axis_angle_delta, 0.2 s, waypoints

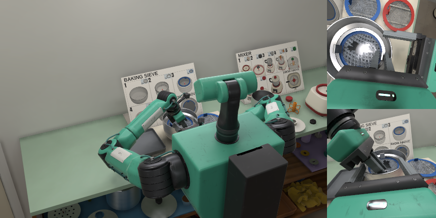R 587 -119 141, 100 -3 -9, -3 -100 1, 100. L 592 -118 119, -3 -44 -90, -100 3 1, 16. Base. Camera -801 593 1314, 75 -32 -57, -41 -91 -2

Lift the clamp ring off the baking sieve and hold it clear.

right position: 0.0 0.0 0.0
left position: 0.0 0.0 0.0; rotation: -0.09 -1.00 0.00 0.4; gripper: 0.0
base: 0.0 0.0 0.0
